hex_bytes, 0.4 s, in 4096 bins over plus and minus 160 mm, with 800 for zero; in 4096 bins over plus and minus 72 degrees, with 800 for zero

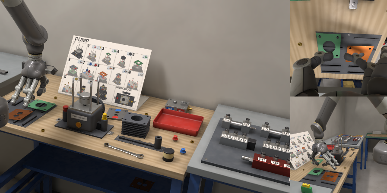R -419 749 1671, 0 100 0, -34 0 -94, 29, tips 0 -27 158, 30 124 157, 0 25 161, -30 125 157. Base. Camera 1596, 4 39 92, 100 -9 0

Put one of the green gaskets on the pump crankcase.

80C7F68C4800800800D05800800800800800800800800800800800800800800800
